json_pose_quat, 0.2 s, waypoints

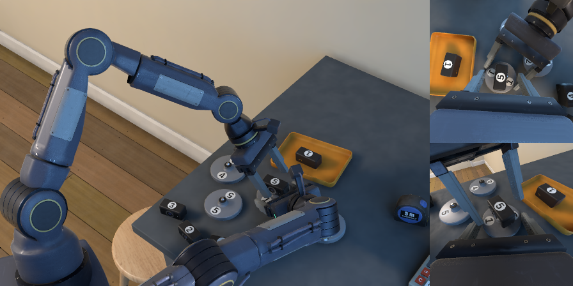R 584 248 888, -22 82 -53, 96 26 0, 89. L 580 257 930, 36 -33 -87, -68 -74 0, 74. Camera 357 -824 2162, 7 71 -70, 97 -20 -11
{"right": {"position": [0.584, 0.248, 0.888], "rotation": [0.387, -0.530, -0.694, -0.296], "gripper": 0.089}, "left": {"position": [0.580, 0.257, 0.930], "rotation": [0.092, 0.901, -0.350, 0.237], "gripper": 0.074}}

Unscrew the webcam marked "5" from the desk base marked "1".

{"right": {"position": [0.584, 0.247, 0.889], "rotation": [0.388, -0.530, -0.693, -0.297], "gripper": 0.073}, "left": {"position": [0.581, 0.256, 0.929], "rotation": [0.138, 0.817, -0.516, 0.217]}}
